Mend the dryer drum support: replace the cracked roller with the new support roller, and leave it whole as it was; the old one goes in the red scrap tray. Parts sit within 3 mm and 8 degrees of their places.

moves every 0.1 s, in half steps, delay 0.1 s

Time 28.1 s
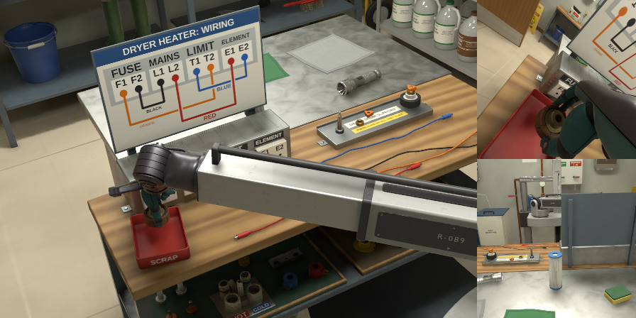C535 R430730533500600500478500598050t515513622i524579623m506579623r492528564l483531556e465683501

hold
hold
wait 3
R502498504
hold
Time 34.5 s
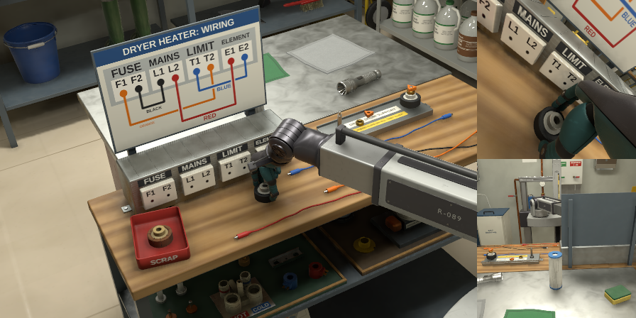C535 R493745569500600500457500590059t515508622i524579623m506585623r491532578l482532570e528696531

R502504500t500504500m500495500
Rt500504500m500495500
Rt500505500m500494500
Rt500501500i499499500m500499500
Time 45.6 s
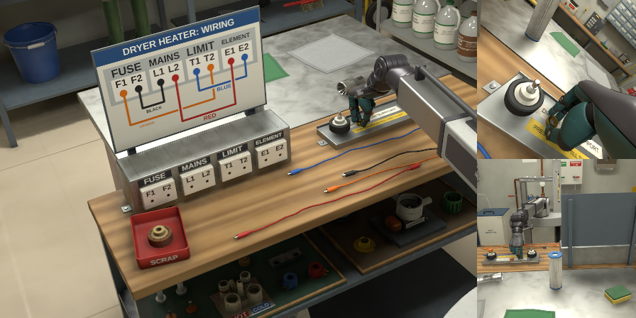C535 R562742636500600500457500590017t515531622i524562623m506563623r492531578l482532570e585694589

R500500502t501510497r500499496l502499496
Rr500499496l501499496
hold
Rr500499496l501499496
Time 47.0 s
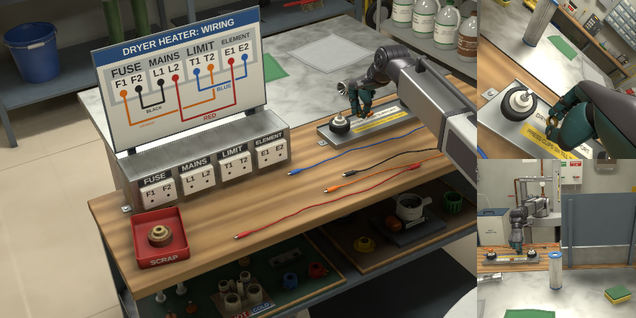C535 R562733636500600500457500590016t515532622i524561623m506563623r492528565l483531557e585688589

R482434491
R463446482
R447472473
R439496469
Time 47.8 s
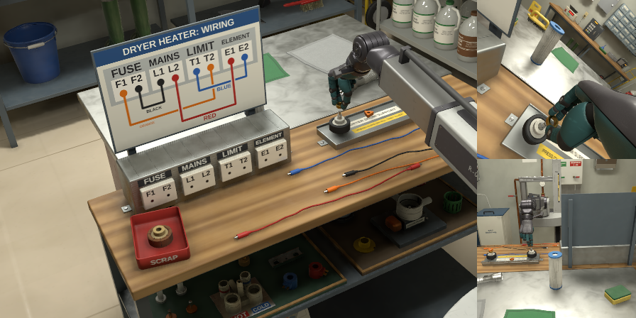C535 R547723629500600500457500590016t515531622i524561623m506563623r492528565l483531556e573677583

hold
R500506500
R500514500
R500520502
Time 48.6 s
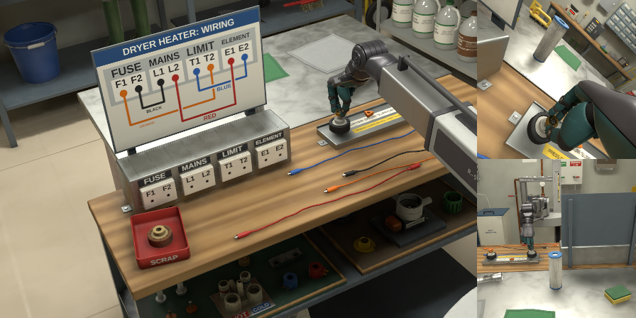C535 R547728629500600500457500590016t515531622i524561623m506563623r492528565l483531556e572682582

R502514500
R500508502
hold
hold
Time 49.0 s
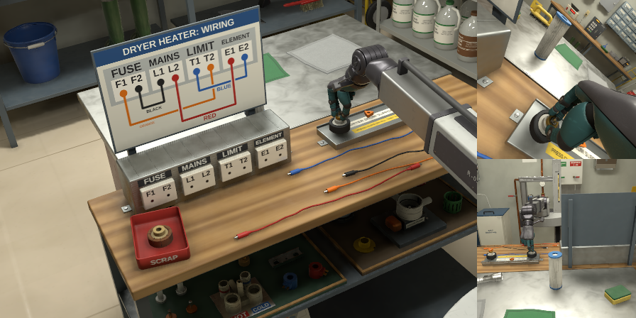C535 R547731629500600500457500590016t515531622i524561623m506563623r492528565l483531556e572684582

hold
Rt501505498i499497499m500498499
Rt500501500i500499500m500500499r500500499
Rt500499500i500501500m500501500r500500499
Rm500501500r499500500
Rt500499499i500501500m500501500r499500500
Rt500499500i500502500m500502500r501500500
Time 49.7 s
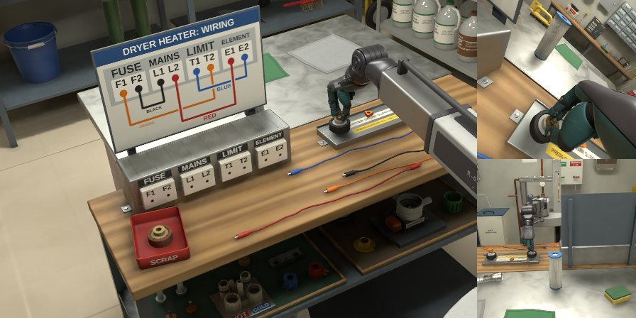C535 R547731629500600500457500590019t515530622i524563623m506564623r492528565l483531556e572684582

Rt500495500i500506500m500505500r500500501l500500501
Rt500493500i500510500m500508500r500500504l500500502
Rt500491500i500511500m500510500r499502509l500500505
Rt500494500i500507500m500507500l499500507
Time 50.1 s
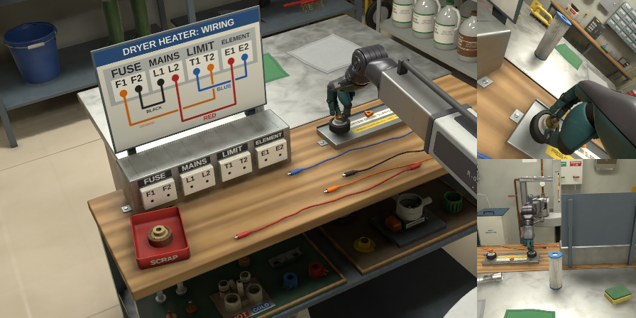C535 R547731629500600500457500590031t515524622i524570623m506570623r492528567l483531558e572684582

Rr499502508l499500510
Rl499501509
Rr500501503
Rr500501502
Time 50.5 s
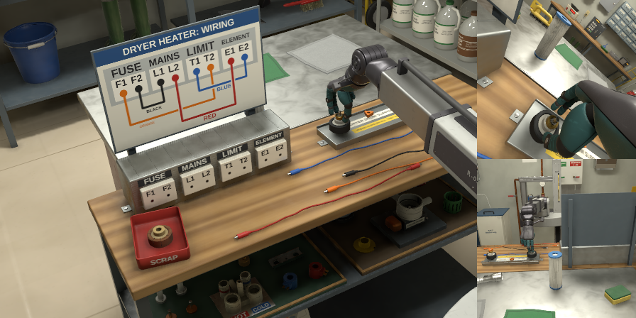C535 R547731629500600500457500590040t514520622i524575623m506575623r491531577l482532568e572684582

R502494500l500501502
R502480500
R508468504
R517460511
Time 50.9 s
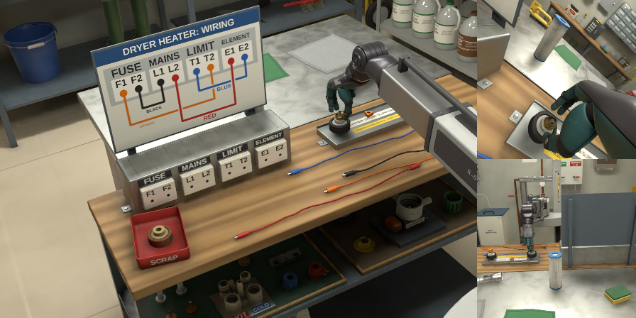C535 R547728629500600500457500590040t514520622i524575623m506575623r491532578l482532570e572683582

R539468522
R562488535
R578508544
R584516546
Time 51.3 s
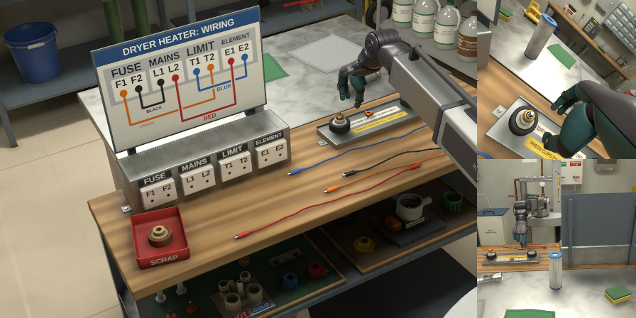C535 R558723634500600500457500590040t515520622i524575623m506575623r491532578l482533570e579678586

R572524538
R551540529
R531548518
R514540509
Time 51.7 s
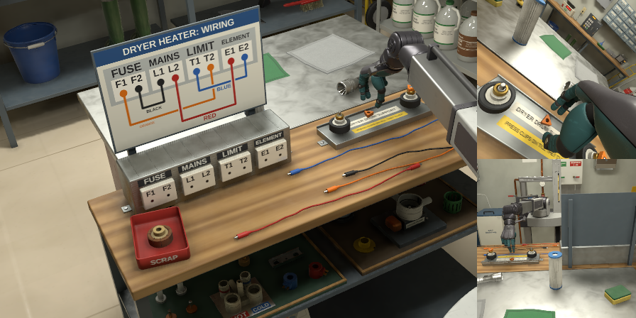C535 R571729641500600500457500590040t515520622i524575623m506575623r491532578l482533570e592683594

R506526502
hold
R500502500
hold
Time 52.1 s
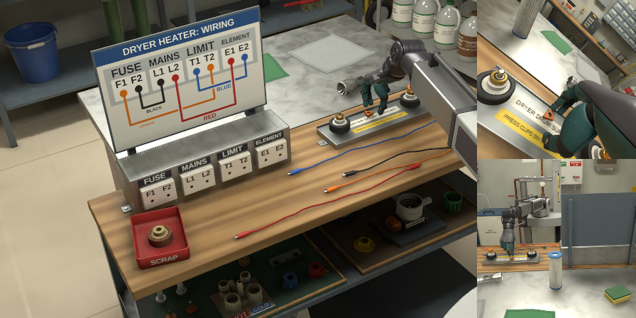C535 R573735642500600500457500590040t515520622i524575623m506575623r491532578l482533570e594688594

hold
R502502502500494500500
R504504504500490500500
R506504504500486500500
R506504504500484500500
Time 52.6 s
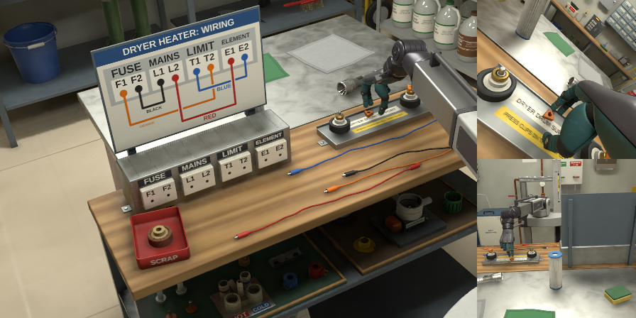C535 R573736642500600500452500588040t515520622i524575623m506575623r491532578l482533570e595688595

R508506506500484502500
R508506506500486502500
R508506504500486500500
R506506504500484500500
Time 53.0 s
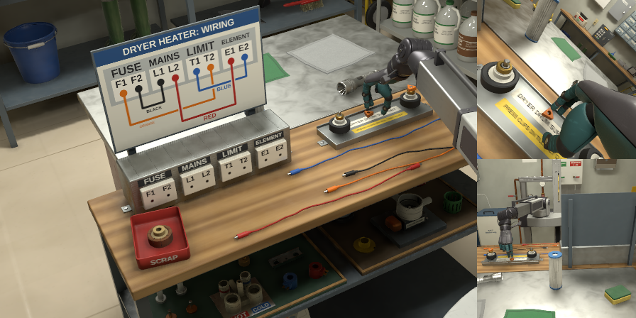C535 R575737643500600500442500582040t515520622i524575623m506575623r491532578l482533570e599689598

R506508504500484500500
R506512504500488500500
R504516502500494500500
R502516502
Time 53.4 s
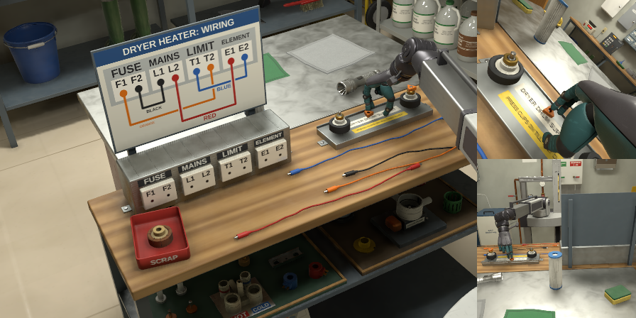C535 R576739644500600500434500575040t515520622i524575623m506575623r491532578l482533570e601691601

R500510500
R500506500498500500500
hold
hold
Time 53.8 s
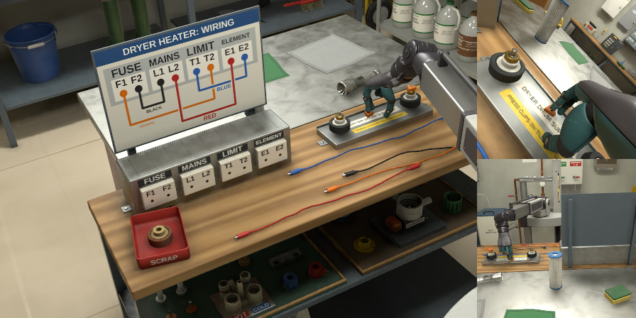C535 R576740644499600500434499575041t515520622i524575623m506575623r491532578l482533570e602692601

R506506494
R511506489
R513502487i499498500
R511498489i499495499
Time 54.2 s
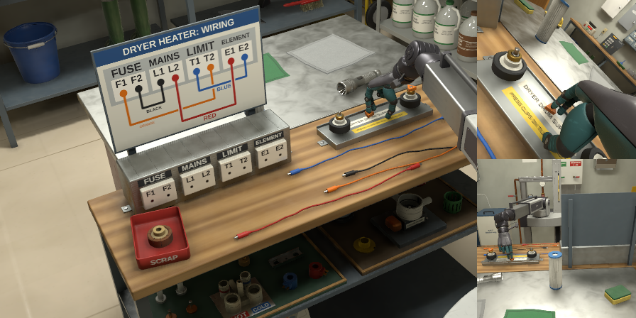C535 R577740643499600500434499575043t515520622i524579623m506575623r491532578l482533570e603692600

R496488498
R481478511
R473476517
R473482515i500501501
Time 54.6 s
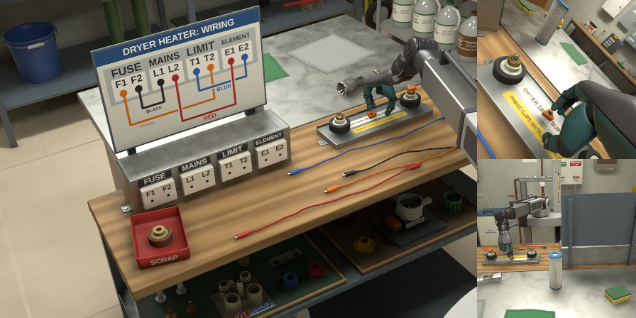C535 R576737643500600500434500575040t514520622i523574622m506575623r491532578l482533570e602690599

R484490509
hold
R500500502
hold
R500502502t501502500i500495500m500499500
R500510502t501506500i500492500m500495500
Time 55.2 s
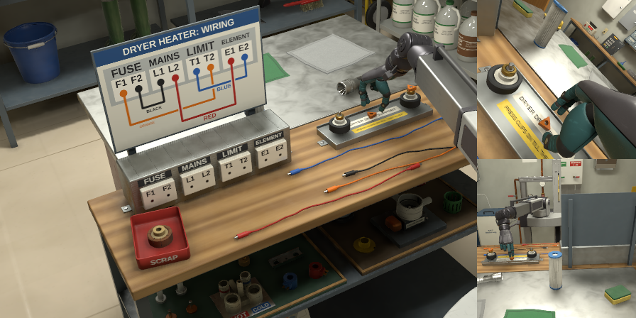C535 R573735645500600500434500575041t514520622i523575623m506575623r491532578l482533570e599688602

R498518504500498500500t500509500i500492500m500492500
R496520504t500507500i500493500m500490500
R496520504500498500500t500504499i500495499m500498500r500500499l501500500
R498518504t500500499i500497500m500500501l500500501
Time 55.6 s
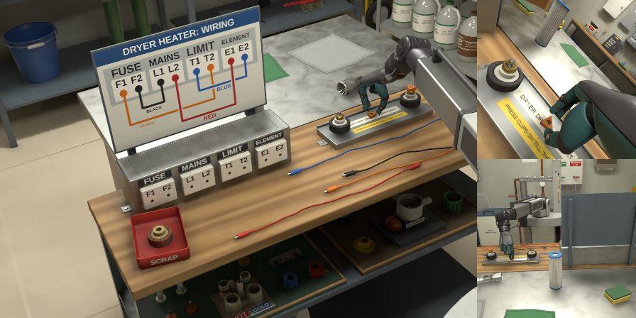C535 R572738645500600500433500574025t515527622i523567623m506568623r491532578l482533570e599690602

R498514504t500502500m500498500
R500512502t500502500i500499500m500498500
R500510500t501507498i500496499m500495498r500499497l501500498
R500508500t500501500i500501500m500498500r500499500l501500500
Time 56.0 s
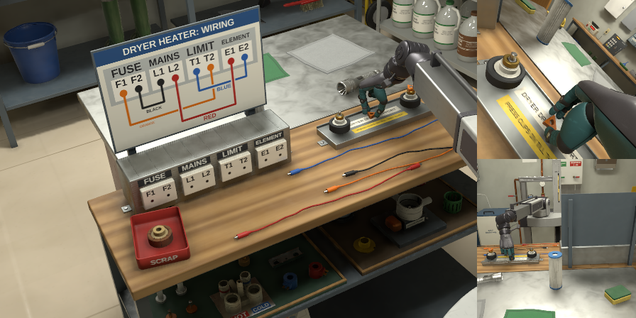C535 R572741646500600500433500574022t515528622i523564623m506566623r491532578l482532570e598693603

Ri500501500m500499500
R500504500t500504500i500498500m500498500r500500499l501500500
Rt501509498i500495499m500496499r500499496l501499496
Rl502499496
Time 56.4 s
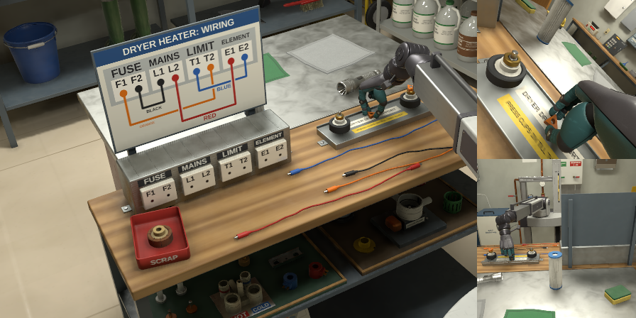C535 R572742646500600500433500574018t515531621i523563623m506564622r491531578l482532570e598694603

Ri499495499m500496499r500499496l502499496
Rt500505498r500499496l501499496
Rt500507498i499495499m500496499r500499496l501499496
R500502502r500499496l501499496
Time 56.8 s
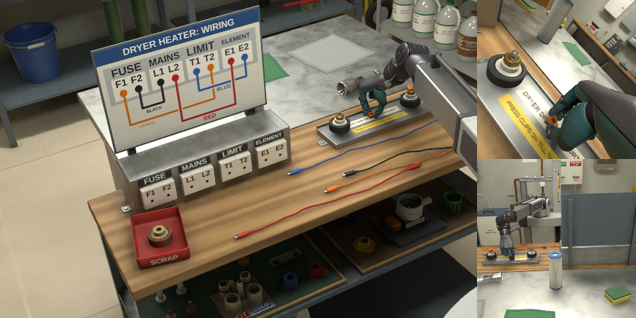C535 R572742646500600500433500574013t516533621i524561623m506563622r492530574l483531565e598694603

Rt501509498i499495499m500495499r500499496l501500497
Rr500499496l501500497
hold
Rr500499496l500500498
